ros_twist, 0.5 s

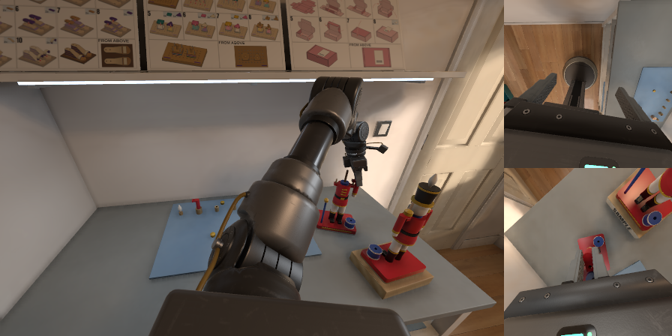R -307 -775 233, -30 5 -95, 15 99 0, 16. L 456 -24 504, 0 0 -100, 0 -100 0, 110. Base. Head -85 28. Camera 58 -91 636, 8 -88 -47, -100 -9 0

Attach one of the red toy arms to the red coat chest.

right_twist: {linear: {x: -0.003, y: 0.005, z: -0.031}, angular: {x: 0.00, y: 0.00, z: 0.02}}
right_gripper: {position: 0.028}
left_twist: {linear: {x: 0.000, y: 0.000, z: 0.000}, angular: {x: 0.00, y: 0.00, z: 0.00}}
left_gripper: {position: 0.110}
cmd_vel: {linear: {x: 0.000, y: 0.000}, angular: {z: 0.000}}
head: {pan: 0.00, tilt: 0.00}
